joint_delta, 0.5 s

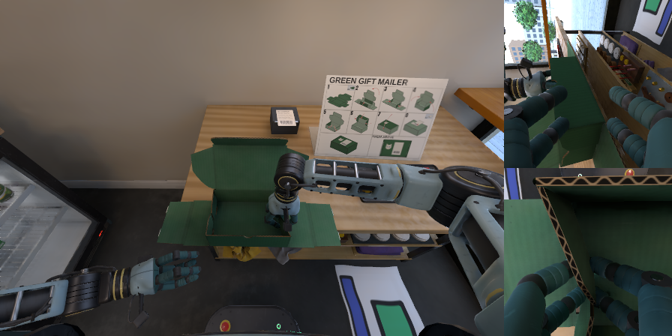R joints 71 35 -94 108 -105 82 166, 386 -87 817, -7 0 -100, 2 100 0, 0, tips 19 -6 131, 19 8 125, -19 6 129, -19 -8 129. L joints 48 90 -115 127 16 31 14, 249 151 844, 29 -91 -29, -9 28 -96, 40, tips 19 28 131, 19 -28 131, -19 -28 131, -19 28 131. Torso joints 684. Base. Head 0 50. Camera 126 1 1380, 64 0 -77, 0 -100 0

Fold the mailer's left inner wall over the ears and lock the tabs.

R494497497488501493491500t501509495i500493497m500490495r500509497 L454427497197502706520500t500500500i500500500m500500500r500500500 B500500500 E500500
